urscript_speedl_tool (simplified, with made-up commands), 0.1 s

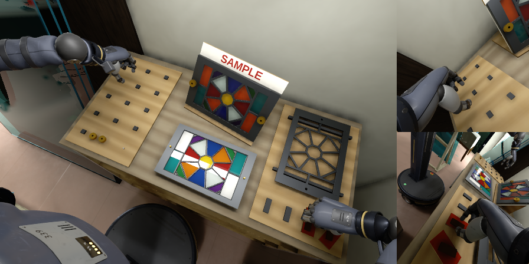R 310 674 22, 0 100 -1, -91 0 41, 8, tips 16 30 123, 16 64 125, 6 44 71, -10 40 63, -21 40 57. L -268 595 505, 0 100 0, -57 0 -82, 25, tips 15 -19 124, 15 -75 126, 6 -43 74, -10 -40 66, -21 -39 59. Base. Camera 708, -2 91 42, 100 3 0

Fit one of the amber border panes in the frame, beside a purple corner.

right: speedl(in_tool([0.000, 0.000, -0.006, 0.00, 0.00, 0.00]), a=5)
right: rq_move(255)
right: set_thumb([-0.003, 0.020, -0.007])
right: set_index([0.004, -0.011, -0.003])
right: set_middle([0.000, 0.000, 0.000])
right: set_ring([0.000, -0.001, -0.010])
right: set_little([0.000, 0.000, 0.000])
left: speedl(in_tool([0.000, 0.000, 0.000, 0.00, 0.00, 0.00]), a=5)
left: rq_move(189)
left: set_thumb([0.000, 0.000, 0.000])
left: set_index([0.000, 0.000, 0.000])
left: set_middle([0.000, 0.000, 0.000])
left: set_ring([0.000, 0.000, 0.000])
left: set_little([0.000, 0.000, 0.000])
set_base([0.000, 0.000, 0.00])
